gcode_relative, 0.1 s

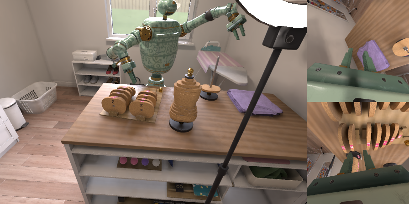R 442 -563 1022, 39 21 -90, -74 65 -17, 30. L 716 85 1285, 68 -24 -69, -71 4 -71, 30. Base. Camera 1213 -1054 1443, -64 55 -53, 62 78 5

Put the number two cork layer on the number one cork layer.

T1 G91 G1 X-8.9 Y-21.6 Z-5.1 A0.3 B0.5 C-0.8 S30.0
